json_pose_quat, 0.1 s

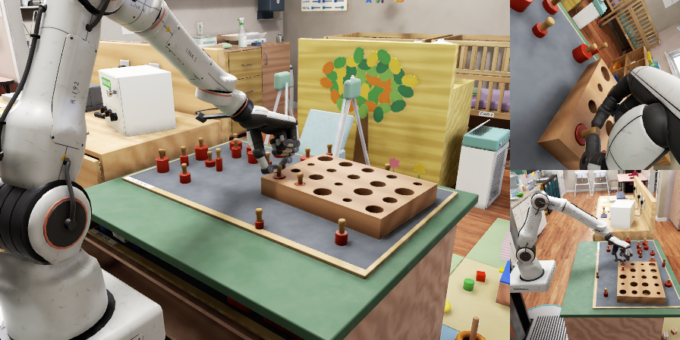R 699 42 77, 6 -35 -93, 100 -3 7, 2, tips 25 49 154, 26 80 156, 9 64 89, -15 61 80, -31 60 72. Base. Camera -171 -627 494, 70 62 -35, 65 -76 -3
{"arm": {"position": [0.699, 0.042, 0.077], "rotation": [0.151, 0.711, 0.679, -0.103], "gripper": 0.002, "thumb": [0.025, 0.049, 0.154], "index": [0.026, 0.080, 0.156], "middle": [0.009, 0.064, 0.089], "ring": [-0.015, 0.061, 0.080], "little": [-0.031, 0.060, 0.072]}, "base": [0.000, 0.000, 0.000]}

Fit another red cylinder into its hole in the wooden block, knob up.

{"arm": {"position": [0.699, 0.042, 0.075], "gripper": 0.000, "thumb": [0.026, 0.056, 0.152], "index": [0.027, 0.073, 0.153], "middle": [0.009, 0.064, 0.088], "ring": [-0.015, 0.061, 0.079]}}
